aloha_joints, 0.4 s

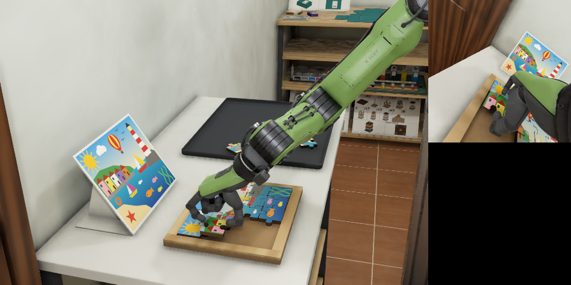R joints 17 40 82 -92 77, 481 -539 34, 2 -3 -100, 7 -100 4, 28, tips 17 18 107, 16 76 108, 7 45 63, -10 43 55. Torso joints 713. Base. Camera 1330 -219 623, -86 -32 -40, -34 94 -3
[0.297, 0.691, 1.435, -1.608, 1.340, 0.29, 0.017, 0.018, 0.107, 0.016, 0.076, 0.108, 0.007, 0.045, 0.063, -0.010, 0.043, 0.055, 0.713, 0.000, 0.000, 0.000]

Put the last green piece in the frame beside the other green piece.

[0.294, 0.684, 1.415, -1.582, 1.348, 0.13, 0.017, 0.027, 0.105, 0.017, 0.067, 0.105, 0.007, 0.045, 0.063, -0.010, 0.043, 0.055, 0.713, 0.000, 0.000, 0.000]
